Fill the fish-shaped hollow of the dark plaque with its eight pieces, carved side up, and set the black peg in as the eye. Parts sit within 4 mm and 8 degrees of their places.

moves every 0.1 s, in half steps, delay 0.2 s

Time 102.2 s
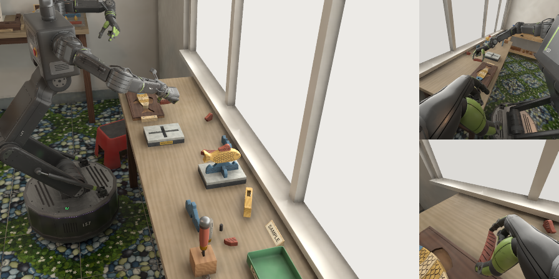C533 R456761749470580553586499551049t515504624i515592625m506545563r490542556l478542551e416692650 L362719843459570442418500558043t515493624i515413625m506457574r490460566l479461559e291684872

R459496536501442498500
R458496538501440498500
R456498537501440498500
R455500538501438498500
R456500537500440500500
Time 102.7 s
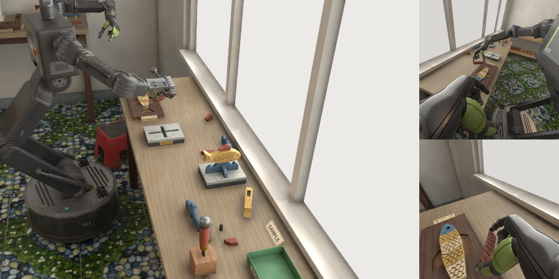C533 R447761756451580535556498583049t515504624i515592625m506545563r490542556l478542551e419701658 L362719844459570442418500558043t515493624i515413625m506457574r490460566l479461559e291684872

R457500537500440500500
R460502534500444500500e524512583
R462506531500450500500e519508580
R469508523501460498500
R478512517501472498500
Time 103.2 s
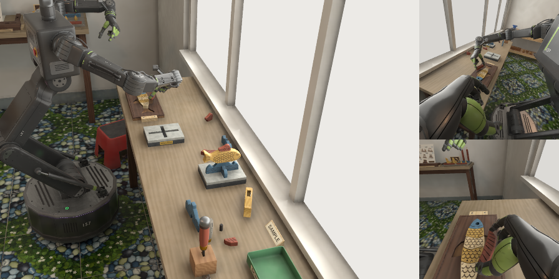C533 R435762766440580501499498600049t515504624i515592625m506545563r490542556l478542551e426707678 L362719844459570442418500558043t515493624i515413625m506457574r490460566l479461559e291684872

R488510509500482500500
hold
hold
hold
hold
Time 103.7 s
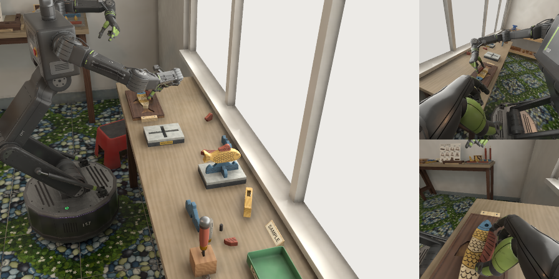C533 R431764769441580489479498598049t515504624i515592625m506545563r490542556l478542551e428709690 L362719844459570442418500558043t515493624i515413625m506457574r490460566l479461559e290684872

hold
R499498497
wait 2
R499498497
R507500497500502500500
R514502497501504498500
R514502497501504498500
R509502496
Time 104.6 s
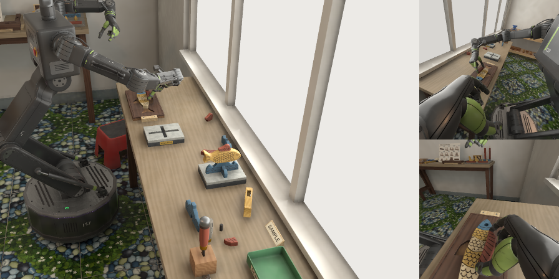C533 R431764769441580490480498598049t515504624i515592625m506545563r490542556l478542551e428709690 L362719844459570442418500558043t515493624i515413625m506457574r490460566l479461559e290684872

R504502498500502500500
R501502498
R499504497
R497506498
R497506498
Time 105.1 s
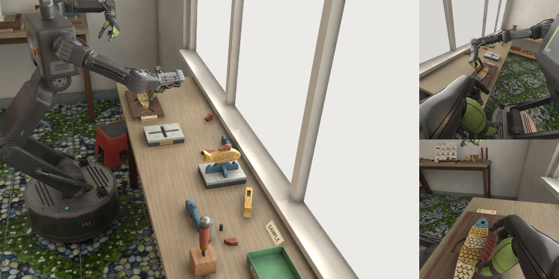C533 R434765768441580491483498598049t515504624i515592625m506545563r490542556l478542551e427710690 L362719844459570442418500558043t515493624i515413625m506457574r490460566l479461559e290684872

R495504497
R495504497
R495504497
R497506498
R497508498
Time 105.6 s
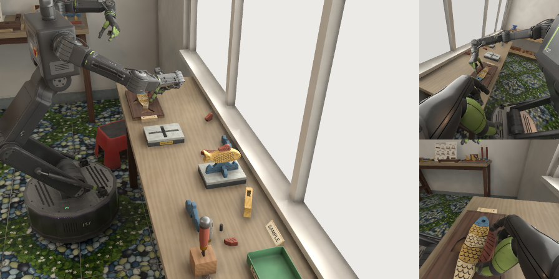C533 R433767768441580491483498598049t515504624i515592625m506545563r490542556l478542551e427711690 L362719844459570442418500558043t515493624i515413625m506457574r490460566l479461559e290684872

R499510497
R499508497
hold
R498500499
hold
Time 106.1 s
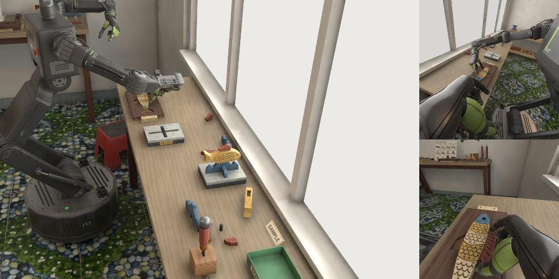C533 R433770768441580491483498598049t516504624i515592625m506545563r490542556l478542551e427712690 L362719844459570442418500558043t515493624i515413625m506457574r490460566l479461559e290684872

hold
Rt499507500i500493501
R498498499t499500500i500500501
R498496499t500498500i500502500
R499494497t500496500i500503500
R499488497t500492500i500506500m500499503r500499502l500499501
R499482497m500499506r500497503l500500503
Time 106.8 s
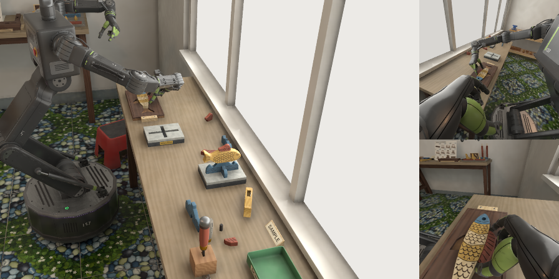C533 R433770768441580491483498598052t516502624i515594626m506545563r490542556l478542551e427712690 L362719844459570442418500558043t515493624i515413625m506457574r490460566l479461559e290684872

R499472497i500502500r500499506l500499504
R499464497t500499500m500500506r500499504
R502456492499506502500t500501500m500500505r500500503l501498505e505476480
R507448485501514503500m500500504r500500502l501498503e505472465
R511432478500522504500m500500503r500500502l501499503e501468449
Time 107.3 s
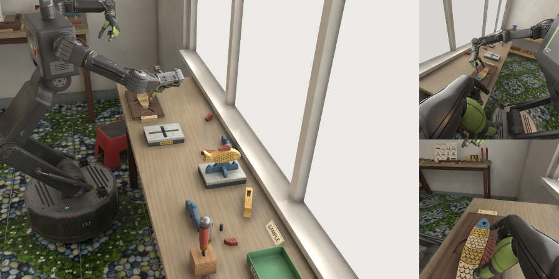C533 R433763768441580492483498599062t515494624i515599626m506544570r490540562l478541555e427710688 L362719844459570442418500558043t515493624i515413625m506457574r490460566l479461559e290684872

R514418473500526504500r500500502e497464440
R517406468500532504500r500500502l500500501e492458432
R517400464499534506500r500500502l500500501e488456432
R519396465500536507500e484452434
R518396467500536507500r500500501
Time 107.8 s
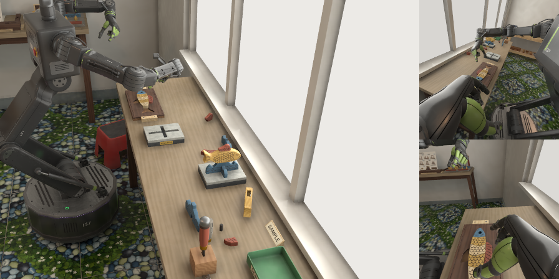C533 R436745763438578504504498600060t516496624i515599626m506544574r490540564l479539559e427700674 L362719844459570442418500558043t515493624i515413625m506457574r490460566l479461559e290684872

R516396465502536508500
R516402465502536508500
R514414469500532507500
R511428474500524504500
R509444482501518503500
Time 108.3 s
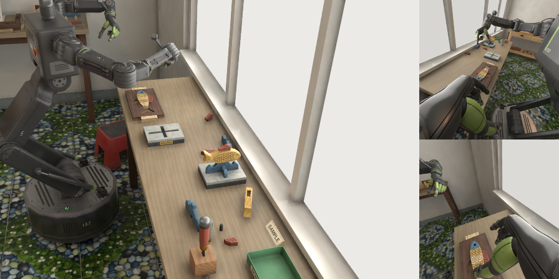C533 R442715753439574528541499591060t516496624i515599626m506544574r490540566l479539560e421688656 L362719843459570442418500558043t515493624i515413625m506457574r490460566l479461559e291684872

R506458487501514503500
R502478492
R499492497502502501500
hold
hold
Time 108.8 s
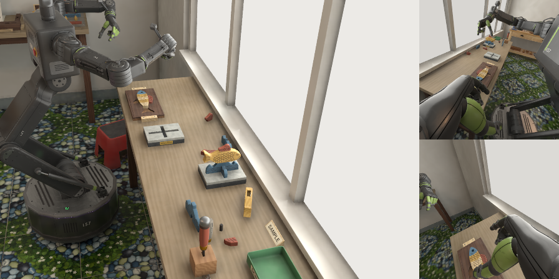C533 R444704750441572537553500585060t516496624i515599626m506544574r490540566l479539560e417684650 L362719844459570442418500558043t515493624i515413625m506457574r490460566l479461559e291684872

hold
hold
hold
R496498500
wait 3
B500499500
B499494500
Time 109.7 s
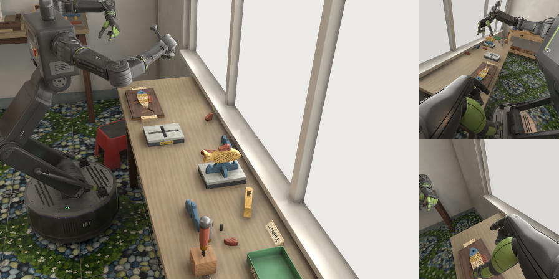C533 R443704750441572537553500585060t516496624i515599626m506544574r490540566l479539560e417684650 L362719843459570442418500558043t515493624i515413625m506457574r490460566l479461559e291684872

B498488500
B498482500
B497476500
R503500495500500500500 B496469500
B495464500
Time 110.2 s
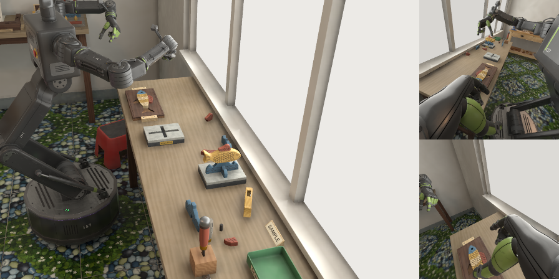C533 R445704745441572537553500585060t516496624i515599626m506544574r490540566l479539560e419684646 L364719838459570442418500558043t515493624i515413625m506457574r490460566l479461559e292684867

B495459500
B494455500
B493449500
B493446500
R499498495 B493442500
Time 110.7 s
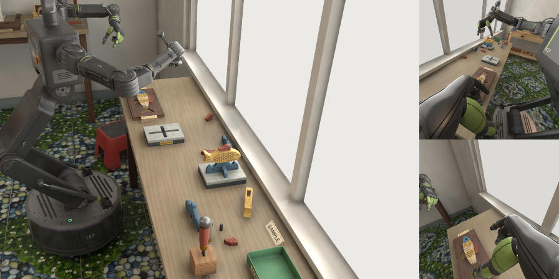C533 R455704725441572537553500585060t516496624i515599626m506544574r490540566l479539560e427684627 L373719818459570442418500558043t515493624i515413625m506457574r490460566l479461559e301684849

B492440500
B491436501
B491435501
B491433500
B491433500
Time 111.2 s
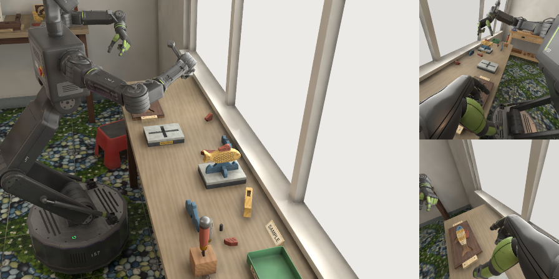C533 R467704697441572537553500585060t516496624i515599626m506544574r490540566l479539560e440684598 L385719791459570442418500558043t515493624i515413625m506457574r490460566l479461559e314684819

B491432500
B491432500
B491434500
B491434500
B492436501
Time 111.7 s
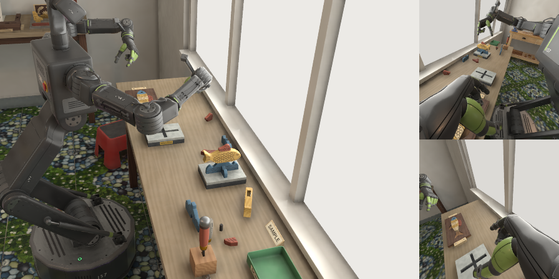C533 R483704659441572537553500585060t516496624i515599626m506544574r490540566l479539560e456684563 L402719753459570442418500558043t515493624i515413625m506457574r490460566l479461559e329684784

B492440501
B492442500
B493446500
B494450500
B494455500
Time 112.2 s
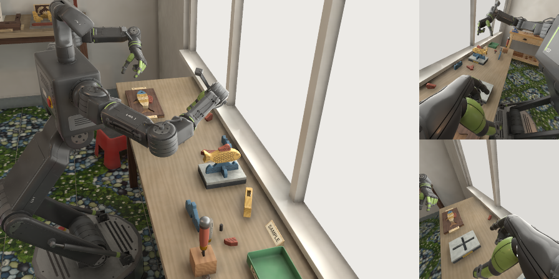C533 R496704631441572537553500585060t516496624i515599626m506544574r490540566l479539560e470684532 L414719724459570442418500557043t515493624i515413625m506457574r490460566l479461559e343684753

B494459500
B495465500
B496471500
B497476500
B498482500
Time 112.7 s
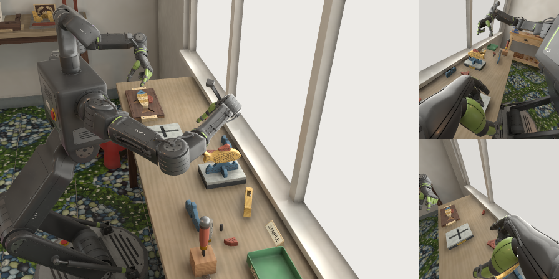C533 R506704609441572537553500585060t516496624i515599626m506544574r490540566l479539560e480684510 L424718702459570442418500557043t515493624i515413625m506457574r490460566l479461559e352684730

B499488500
B499494500
hold
hold
hold
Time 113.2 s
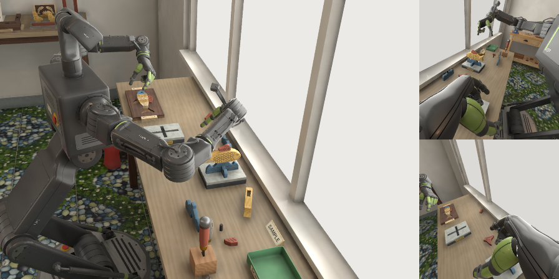C533 R510704601441572537553500585060t516496624i515599626m506544574r490540566l479539560e483684502 L428719694459570442418500557043t515493624i515413625m506457574r490460566l479461559e356684722

hold
hold
L511504490501492498500t500498500i500503500
L524514484504482498500t500489500i500512500
L538522476507472497500t500489500i500512500
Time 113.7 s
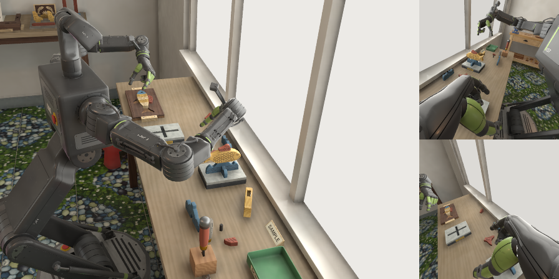C533 R509704601441572537553500585060t516496624i515599626m506544574r490540566l479539560e483684502 L428719694460570441418500557043t515493624i515414625m506457574r490460566l479461559e356684722

L550528468508464495500t500490500i500505500
L564536462510454495500t500498500i500503500
L574544456513448494500t500498500i500502500
L579546452515444495500t500501500
L578546454515444498500t500494499i500507499m500500499r500500499l500500499e524492503
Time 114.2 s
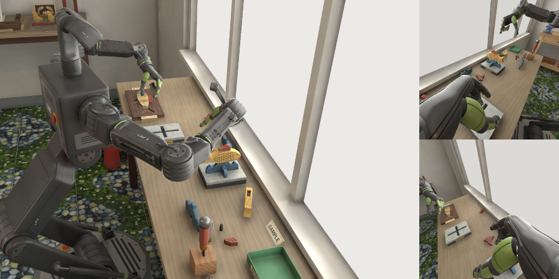C533 R509704601441572537553500585060t516496624i515599626m506544574r490540566l479539560e483684501 L443727686483576438404500527027t515482625i515424625m506457574r490460566l479461559e354686722

L567538459513452498500t500498500i500503500m500499500r499500500l500500501e537480504
L553528467510462499500t501492499i501507499m500500498r500500499l500500499e542472505
L546526472510466499500t500501500i500497500m500500501r500500501l500500501e546480502
Re500506500 L543524472510468499500e550502498
L547524470509466501500e554530496
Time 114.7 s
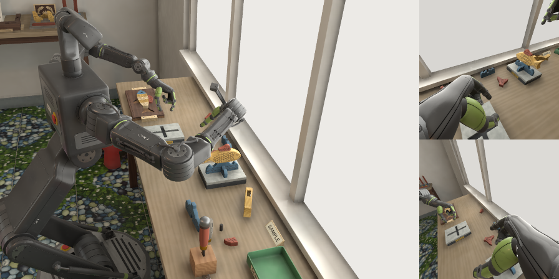C533 R509704601441572537553500585060t516496624i515599626m506544574r490540566l479539560e483684501 L461737677507583444401501488020t515478624i515429625m506456573r490460566l479461559e362683723

L551526470509464501500e560556490
L557530469509460501500
L567538464512452503500
L581542456514444504500
L587544450513442506500
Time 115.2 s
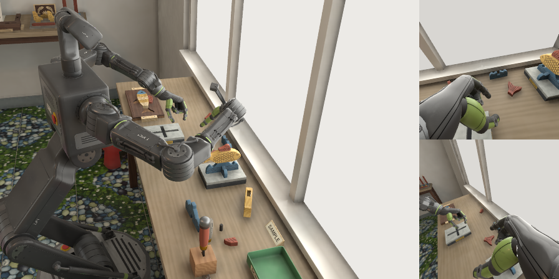C533 R509704601441572537553500585060t516496624i515599626m506544574r490540566l479539560e483684501 L475745668521587456409501459023t515479624i515426625m506457574r490460566l479461560e378692720

L581546451512444507500e635548410
L571542457509450508500e614536406
L558538463507460507500e591528410
L542530474506470506500
L527524483505480503500
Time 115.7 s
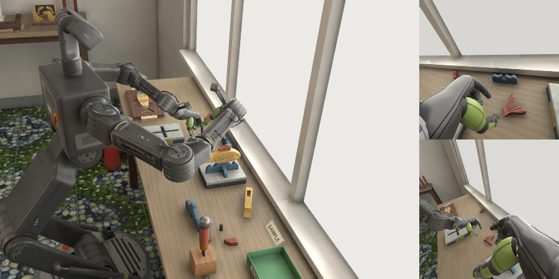C533 R509704601441572537553500585060t516496624i515599626m506544574r490540566l479539560e483684501 L499759655532593481442503419023t515480624i515426625m506457574r490460567l479461560e412706700

L511510493502490501500
hold
L496498502
hold
hold
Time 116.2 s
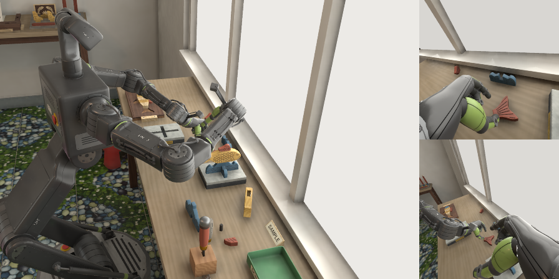C533 R509704601441572537553500585060t516496624i515599626m506544574r490540566l479539560e483684501 L504763652532594487453504412023t515480624i515426625m506457574r490460566l479461560e421710689

hold
L498498503
hold
L498498503
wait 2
L497500501
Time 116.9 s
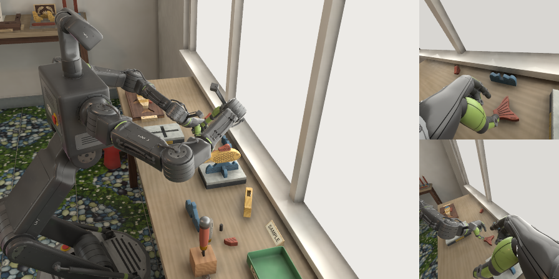C533 R509704601441572537553500585060t516496624i515599626m506544574r490540566l479539560e483684501 L504763653532594487452504412023t515480624i515426625m506457574r490460567l479461560e421710689

L497514498500502500500
L497528498502504501500
L497534498500504500500
L498532499500504500500
L498528499
L498520499e501504494
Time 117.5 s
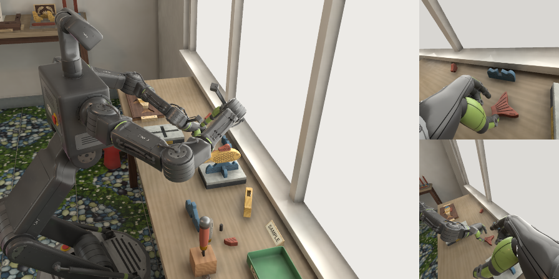C533 R509704601441572537553500585060t516496624i515599626m506544574r490540566l479539560e483684501 L504770652531594486450504413023t515480624i515426625m506457574r490460567l479461560e420712688

hold
L498500499
hold
L497498501
Lt500496500i500504500
L497500501
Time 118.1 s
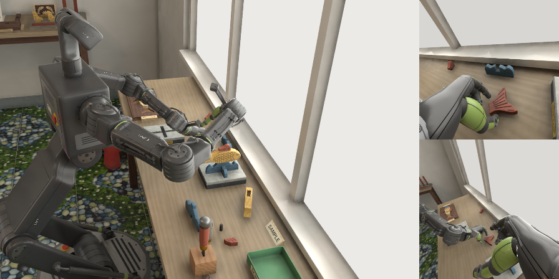C533 R509704601441572537553500585060t516496624i515599626m506544574r490540566l479539560e483684501 L504774652531594486449504414023t515480624i515426625m506457574r490460566l479461560e420714687

L497502501t500496500
L497504501t500497500i500503500
Lt500497500i500503500
L498502499t500497500
Lt500497500i499503500
L497500501t500497500i499503500
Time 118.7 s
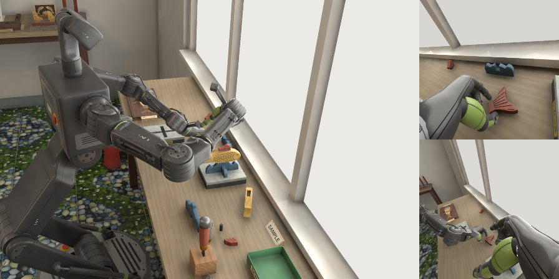C533 R509704601441572537553500585060t516496624i515599626m506544574r490540566l479539560e483684501 L504775652531594486449504414016t515474624i516431625m506457574r490460566l479461560e420714687

Lt500497500i500504500
Lt500502500i500504500
Lt500501500i500501500
Lt500492498i501508498m500500499r500500498l500500499
L497496501t501482495i502515495m500500497r500500497l501500497
Lt502477493i503521493
